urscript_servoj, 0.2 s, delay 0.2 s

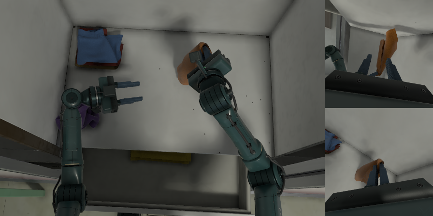R joints 52 12 -35 98 10 -86 -12, 636 -96 1099, 84 6 -55, 44 -67 60, 7. L joints 29 8 2 71 82 -83 101, 564 102 936, 24 -95 -21, 97 24 3, 41. Torso joints 425. Base. Camera 237 15 1916, 27 0 -96, 5 -100 1
servoj([0.9109, 0.2046, -0.6107, 1.7160, 0.1659, -1.4975, -0.2069]) # right
rq_move(240) # right
servoj([0.5103, 0.1417, 0.0327, 1.2473, 1.4366, -1.4505, 1.7615]) # left
rq_move(160) # left
set_torso([0.425])
set_base([0.000, 0.000, 0.0000])

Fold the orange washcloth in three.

servoj([0.9360, 0.2065, -0.5978, 1.7986, 0.1829, -1.5997, -0.2070]) # right
rq_move(244) # right
servoj([0.4663, 0.0995, -0.0033, 1.2715, 1.4806, -1.3609, 1.7525]) # left
